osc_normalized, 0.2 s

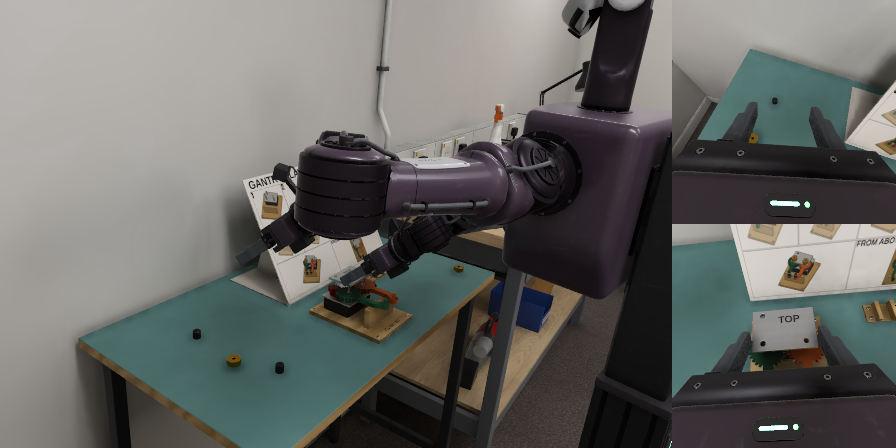R 442 116 103, 74 13 -66, 17 -99 0, 83. L 476 371 209, 70 32 -64, 42 -91 0, 65. Base. Camera -265 914 604, 66 -67 -35, -69 -72 6

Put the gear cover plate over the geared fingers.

[0.000, -0.005, -0.022, 0.000, 0.000, 0.000, -0.30, 0.000, 0.000, 0.000, 0.000, 0.000, 0.000, -0.18, 0.000, 0.000, 0.000]
